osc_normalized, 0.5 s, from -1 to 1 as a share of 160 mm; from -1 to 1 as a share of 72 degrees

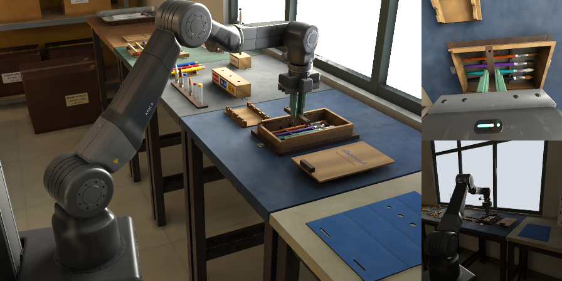R 677 257 76, 0 0 -100, 98 19 0, 13. Base. Camera 158 -925 617, 19 88 -44, 97 -22 -2

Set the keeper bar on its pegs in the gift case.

[0.094, -0.055, -0.080, 0.000, 0.002, -0.003, 1.00, 0.000, 0.000, 0.000]
